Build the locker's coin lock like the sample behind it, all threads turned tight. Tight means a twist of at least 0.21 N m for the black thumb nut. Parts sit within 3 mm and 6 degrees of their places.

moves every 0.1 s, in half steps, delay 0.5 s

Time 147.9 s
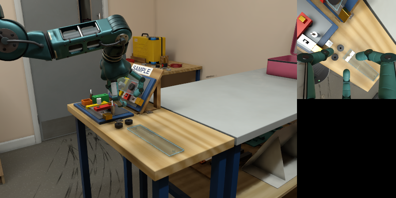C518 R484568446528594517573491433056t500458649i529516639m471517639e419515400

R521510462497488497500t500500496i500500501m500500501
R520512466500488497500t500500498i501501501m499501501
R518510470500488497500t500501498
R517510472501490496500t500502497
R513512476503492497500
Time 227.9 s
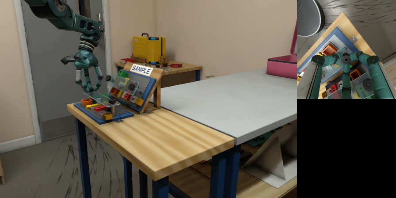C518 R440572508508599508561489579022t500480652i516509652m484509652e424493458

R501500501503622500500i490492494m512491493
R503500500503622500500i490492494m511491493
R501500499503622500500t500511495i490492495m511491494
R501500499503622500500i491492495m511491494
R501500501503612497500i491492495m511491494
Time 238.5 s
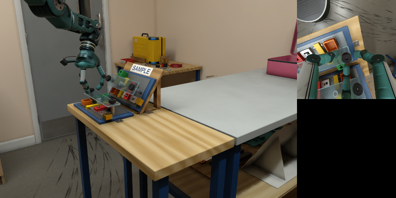C518 R440572508502599511525489596043t500470653i525515652m475515652e422492460

R499500499499378499500
R500500500499380499500
R500500500500380500500
R500500500501380501500
R499500499501380499500
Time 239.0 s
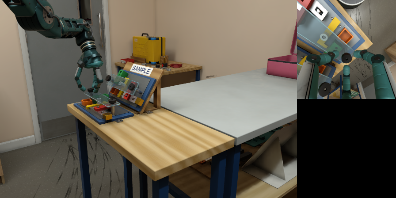C518 R440572508491599507426489566043t500470653i525515652m475515652e415502452

R500500500501388499500
R503500500501428499500
R503500500501472499500
hold
hold
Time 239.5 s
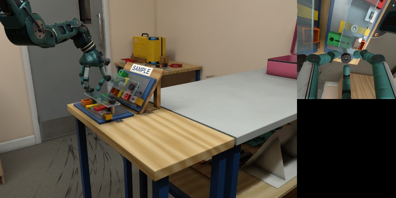C518 R440572508490599494413489453043t500470653i525515652m475515652e412512440

Rt500504500i498499500m502499500
R501502499499502501500t500509500i493496500m507496500
R501504499499506501500t500513500i490494500m510494500
R500502500500510500500t500508500i490494500m510494500
R500502500500522500500i495497500m504497500
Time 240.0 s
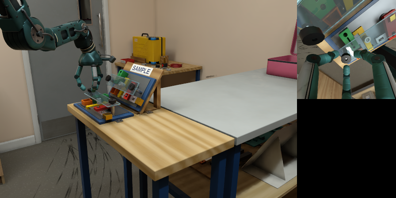C518 R440572508495600491449490414043t500470653i525515652m475515652e413514436

R500502497500538500500t500504498i498499498m503498498
R500502497500570500500t500508496i494496496m508495495
R500502497499600501500t500512495i489494494m513492493
R500502497499618501500t500511496i491495496m511493495
R500502497499622499500t500511495i490494495m512493494
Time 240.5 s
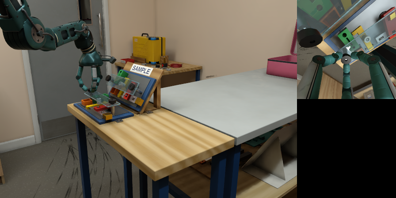C518 R440573508495599491446490416024t500480653i517510653m481511653e413514436

R500502497499622499500t500512495i489493494m514492493
R500500497500622500500i488493494m514491493
R500500497500620500500
R500500497499620501500
R500500497499620501500t500510496i490494495m512492494
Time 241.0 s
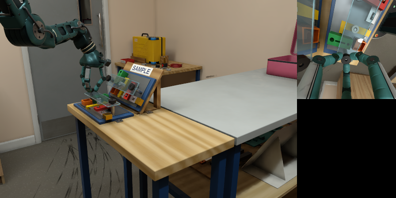C518 R440573508489599497405489471022t500481653i516509652m482510652e412511441

R501500499499622501500t500511495i489493494m514491493
R501502499500622500500t500512495i488493494
R500500497500620500500
R500500497501622501500m514491493
R501502499501622501500
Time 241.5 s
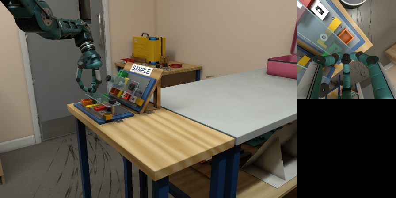C518 R440573508493599508431489571022t500481653i516509652m482510652e415501453

R501502499501622501500
R501502499501622501500
R501502499501622501500
R501502499501622501500
R501502499503622500500i486492493m513492493
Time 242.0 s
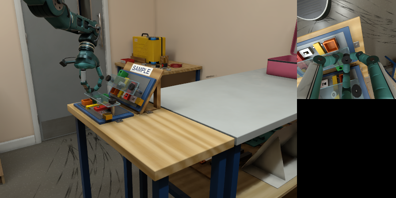C518 R440573508504599510532489594022t500482652i516509652m482510652e423491460

R501502499501624499500
R501502499501624499500
R503502497501624499500
R503502497501622499500
R503502497503622497500
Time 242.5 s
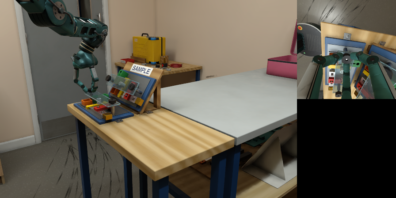C518 R440573508510599501598490515022t500481652i517510652m483510652e425499451

R503502497503620497500
R501502496503612497500
R501502499503574497500
R501500499501530499500
Ri486491493m511493494
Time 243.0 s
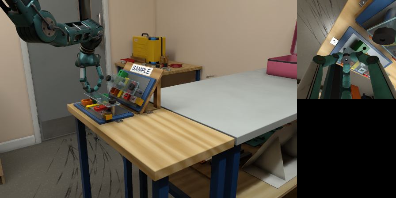C518 R440573508506599490558489419022t500481653i516509652m483510652e420510440

hold
Rt500511495i489493494m508495495
R506500497500498497500t500504498i496497498m503498498
R506500497500494497500t500499500i501500500m499500500
R504500499500482497500t500499500
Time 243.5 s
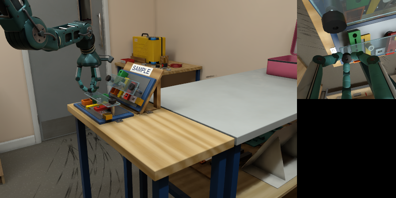C518 R439573508498599490486489402022t500480653i517510653m485509652e415514435

R504498499501466499500t500498500i502501500m499501500
R501496499501434499500t500498500i503501500m498501500
R500496500500400500500t500495500i505503500m495503500
R499496501500382500500t500492499i507504500m492505500
R499498501500378500500
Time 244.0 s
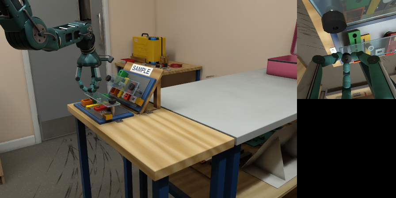C518 R440573508498599489488489401024t500479653i518510652m484509652e415514435

R501498501501378501500t500497499
R501498501501378501500t500501500
R500498500501378501500
R500500500500378500500t500501500
R500500500500378500500
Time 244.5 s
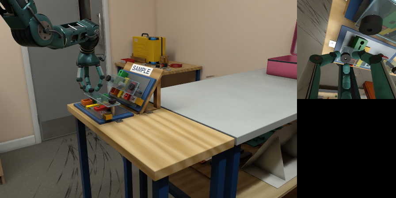C518 R440573508504599490543489410033t500474654i522512653m480511652e419511438

R500498500500378500500
R501498499500378500500
R500500500500378500500
R500500500500378500500
R500498500499378499500
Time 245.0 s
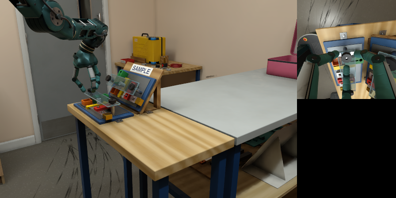C518 R440573508511599501599489510043t500470653i526515653m475515652e425501450

R501500499499378499500
R500500500500378500500
R500500500500378500500
R500500500499378499500
R500500500499378499500
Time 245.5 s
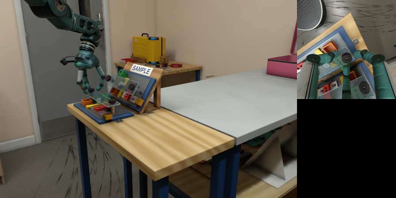C518 R440573508503599511535489593043t500470653i526515653m475515652e423491460

R500500500501382499500
R500500497501424499500
R500500497499470499500
R500500500500494500500
hold
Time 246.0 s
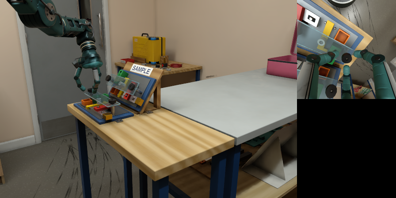C518 R440573508492599508432489573043t500470653i526515653m475515652e416500454

hold
R500502500500502500500t500503500i498499500m501499501
R499502499500504500500t500508500i493496500m506497501
R499502501500506500500t500512500i489494500m510494500
R499502501500510500500t500511500i489494500m511494500
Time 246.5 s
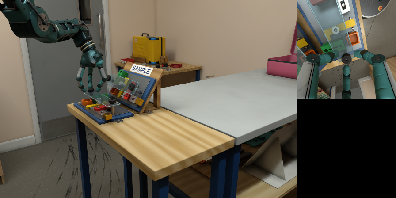C518 R440572508490599502404490524043t500470653i526515653m475515652e413507447

R499502501500520500500t500506498i492496497m508495497
R499502499500536500500t500512493i485491490m517490490
R499502499499566501500t500520488i476486483m526485482
R499500499499594501500t500515492i483490489m519489488
R496500499500608500500t500514493
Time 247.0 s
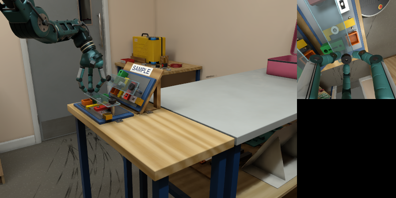C518 R440573508490599503404490527031t500477653i521512653m479512653e413506447

R496498499500610500500t500515493i481489489m520489488
R497498500500610500500t500517491i478487486m522487486
R497498500500612500500t500520490i476486484m525485483
R497498500501610501500t500521489i475485483m526485482
R499498501501610501500
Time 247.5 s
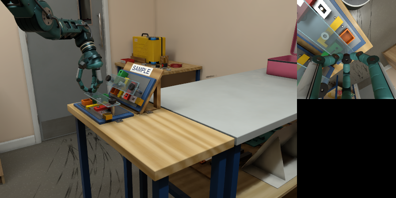C518 R440573508491599506421489560021t500482651i516509651m483510652e415501453

R499498501501610501500t500520489
R499498501500612500500t500518491i477486485m523486485
R499498501501610501500t500515492i480488487m521488487
R500498503501610501500t500513493i482489489m518489489
R501498501501610501500i482489490
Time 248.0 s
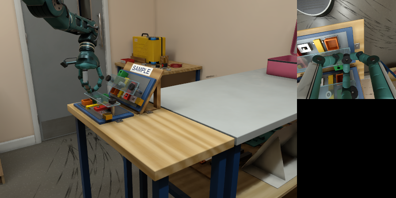C518 R440573508502599510518489598020t500482651i516509651m484510652e422491460

R501498501500612500500t500515493i481489489m520488488
R501498501500612500500
R501498501500612500500i481488488m519489488
R501500499501612499500t500518491i478487486m522487486
R501498499501604499500t500520489i476485484m525485483
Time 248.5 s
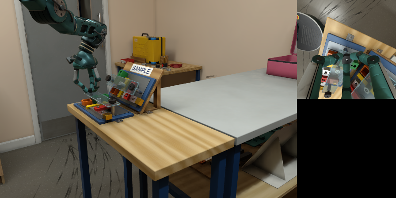C518 R440573508510599504592489538021t500482651i516509651m484509652e425497454

R500498497500566500500t500520489i476485483m527484481
R499500496500526500500
hold
hold
R497498494499524499500
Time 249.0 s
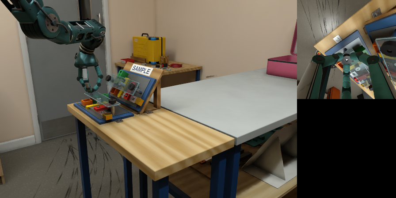C518 R440573509509599494581489442020t500482651i516509651m483510652e422508442

R499498496499544499500
R499498496500536500500
hold
hold
R496500496497502500500t500514493i482489489m522487487
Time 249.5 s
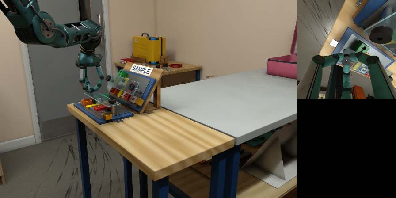C518 R440573509506600492561490421020t500483651i515509651m483510652e420510439

Rt500505498i494496497m508495497
Rt500499500i501500500m499500500
Rt500499500
R497500494t500498500i501501500m499501500
Rt500498499i501500499m499501499
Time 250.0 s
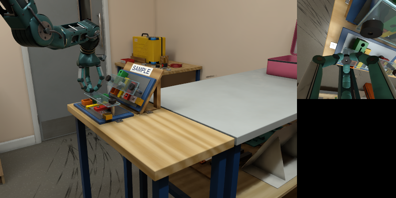C518 R440573509504600492543491410020t500483651i515509651m482510652e418512437

Rt500494500i504502500m495503500
Rt500486501i511506500m491505500
Rt500482501i517510500m487508500
Rt500486501i513508501m489506500
hold
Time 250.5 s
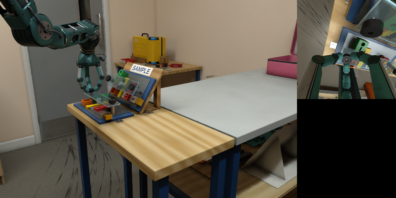C518 R440573509504600491543490410025t500481651i518510652m480511653e418512438

hold
hold
hold
R500496500
R500486500
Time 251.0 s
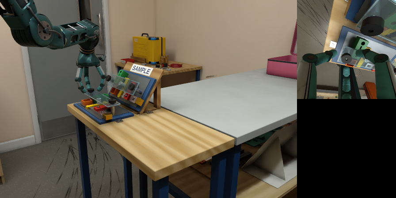C518 R440573508504599491543490410058t500462652i533519652m468518652e418512437

R499474499503500500500
R496466490513500499500
R489462477524498499500
R480464463534496497500
R472464452540496497500
R460460435530496499500
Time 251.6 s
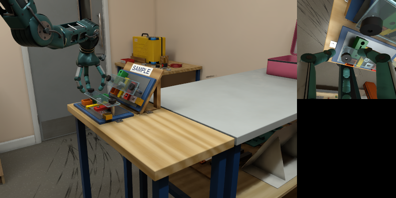C518 R440572508504599491543490410063t500460652i535520653m466520652e418512437

R453458425516494499500
R453466428508492497500
R458476435508494497500
R467484448511494497500
R476490459514496497500
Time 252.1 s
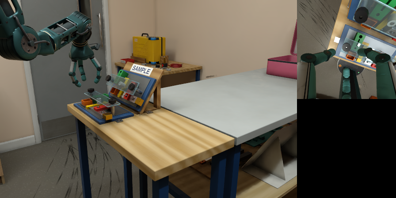C518 R437564504506599510544506411063t500460652i535520653m466520652e412520420

R483498472511498497500
R489504480507498499500
R494506492
R499504499
hold
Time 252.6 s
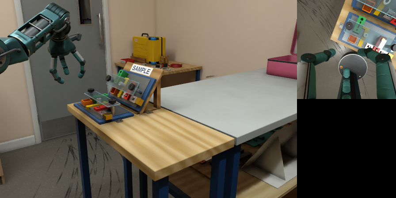C518 R425554485508596527550520416063t500460652i535520653m466520652e402525399

hold
hold
hold
hold
hold
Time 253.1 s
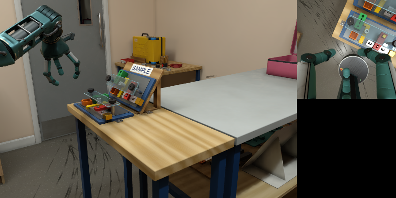C518 R422554481509594533551524418063t500460652i535520653m466520652e398525391

hold
hold
hold
hold
hold
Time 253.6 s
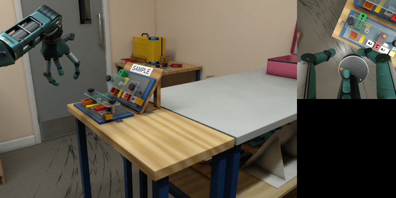C518 R422554481509594533551524418063t500460652i535520653m466520652e398525392

hold
hold
hold
hold
hold
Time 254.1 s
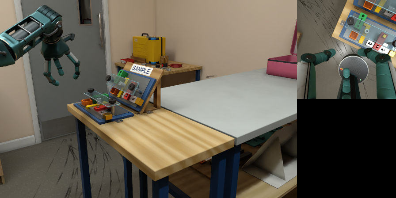C518 R422554481509594533551524418063t500460652i535520653m466520652e398525392

done
